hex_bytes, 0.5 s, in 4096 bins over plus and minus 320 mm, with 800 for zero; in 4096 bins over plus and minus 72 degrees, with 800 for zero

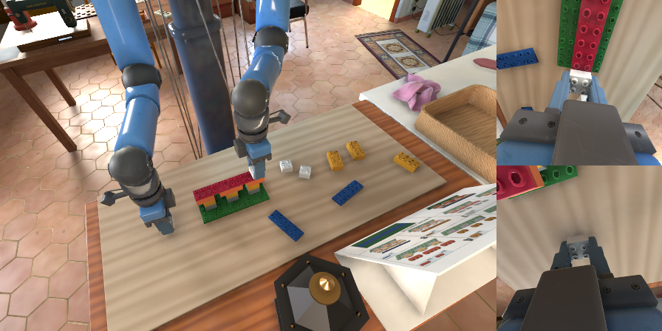R -255 590 331, 0 100 0, 29 0 -96, 30. L -18 535 451, 0 100 0, -37 0 93, 30. Base. Camera 1432, -6 75 66, 100 7 0

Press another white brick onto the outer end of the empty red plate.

8007FF7B2800800800FF8800800800800800800FF8800800800
